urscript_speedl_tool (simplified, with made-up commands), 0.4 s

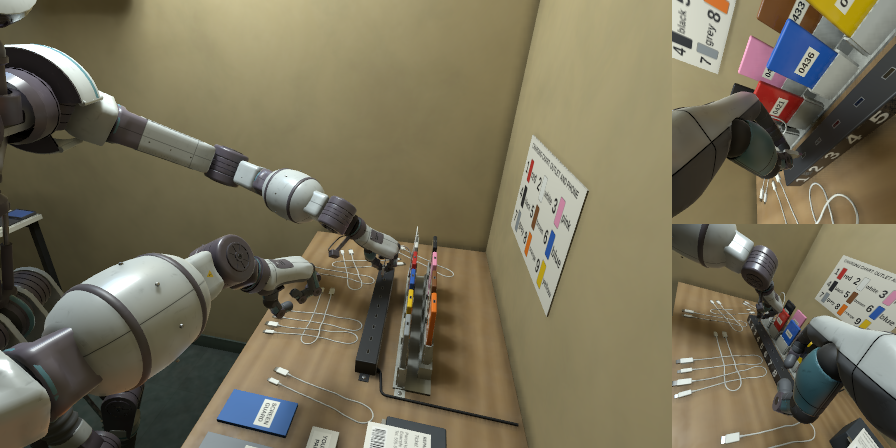R -72 521 672, 15 96 22, 78 -25 57, 9, tips 24 37 134, 26 79 136, 9 55 93. L 156 625 1000, 16 87 47, -98 6 21, 0, tips 21 -48 153, 24 -70 155, 9 -55 79. Base. Camera 718, 1 44 90, 100 -2 0

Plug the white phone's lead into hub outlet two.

right: speedl(in_tool([0.000, 0.000, 0.000, 0.00, 0.00, 0.00]), a=5)
right: rq_move(235)
right: set_thumb([0.000, 0.000, 0.000])
right: set_index([0.000, 0.000, 0.000])
right: set_middle([0.000, 0.000, 0.000])
left: speedl(in_tool([-0.002, -0.001, 0.015, -0.05, 0.25, -0.12]), a=5)
left: rq_move(254)
left: set_thumb([0.000, 0.000, 0.000])
left: set_index([0.000, 0.000, 0.000])
left: set_middle([0.000, 0.000, 0.000])
set_base([0.000, 0.000, 0.000])
